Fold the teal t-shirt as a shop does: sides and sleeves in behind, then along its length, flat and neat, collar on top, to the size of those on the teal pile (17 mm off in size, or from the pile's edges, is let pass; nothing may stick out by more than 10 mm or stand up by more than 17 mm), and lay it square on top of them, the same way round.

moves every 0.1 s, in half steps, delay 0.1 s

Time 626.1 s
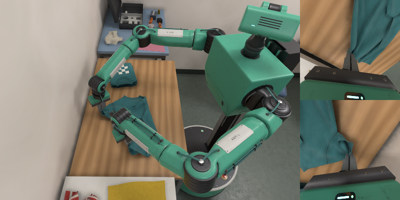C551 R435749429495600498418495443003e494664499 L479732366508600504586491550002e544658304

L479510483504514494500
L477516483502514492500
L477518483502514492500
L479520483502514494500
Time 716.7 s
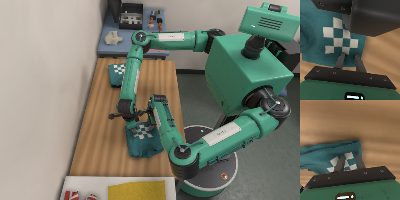C551 R487751399517598505474500597033e493661482 L506752403483598496475500597033e536671319

R490440492 L520440497e502464490
R484446489 L526448497e504468488
R488468490 L518468499
R496486496
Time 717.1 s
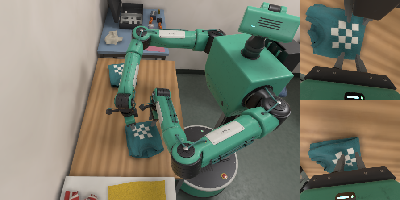C551 R485740398517599505474500597033e493655482 L509740403483598495475500597036e536664317

hold
L502500502
R502498500
hold
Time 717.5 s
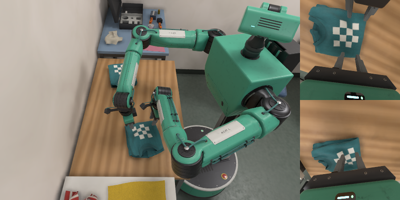C551 R484737397517598505474500597033e493654481 L510737403483598495475500597036e536663317

hold
R502500498
hold
R502498500
L502498500
hold
R513500484 L507500482
